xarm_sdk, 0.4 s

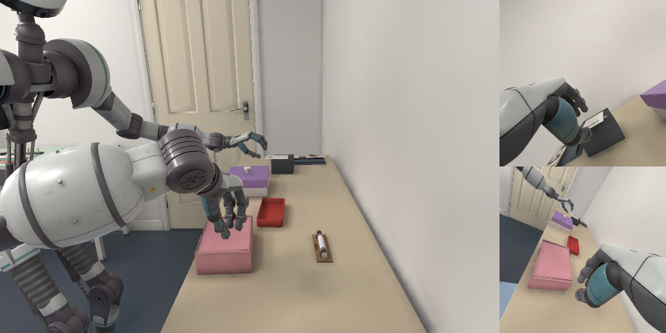R 707 -175 958, 4 17 -98, 21 96 17, 13, tips 21 41 153, 30 75 154, 6 75 154. L 571 785 888, 78 5 -62, -62 -4 -78, 36, tips 22 -30 153, 34 -86 155, 9 -86 154. Base. Camera 932 -795 1295, -25 92 -29, 97 24 -6
right.set_servo_cartesian([707.2, -175.1, 958.4, 170.0, 0.0, 167.7])
right.set_gripper_position(95)
right.move_thumb(21.4, 41.2, 153.3)
right.move_index(29.8, 74.9, 154.5)
right.move_middle(6.0, 75.1, 154.4)
left.set_servo_cartesian([570.9, 785.3, 887.8, -128.6, 0.1, -86.4])
left.set_gripper_position(257)
left.move_thumb(21.6, -29.7, 153.4)
left.move_index(33.6, -85.9, 154.6)
left.move_middle(8.9, -86.2, 154.5)
base.move(0.0, 0.0, 0.0)

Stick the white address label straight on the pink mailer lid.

right.set_servo_cartesian([707.3, -175.1, 958.4, 170.0, 0.0, 167.7])
right.move_thumb(21.3, 41.4, 153.3)
right.move_index(29.8, 74.2, 154.6)
right.move_middle(6.0, 75.2, 154.4)
left.set_servo_cartesian([584.9, 786.6, 880.3, -128.6, 0.0, -86.4])
left.set_gripper_position(256)
left.move_thumb(21.6, -30.1, 152.9)
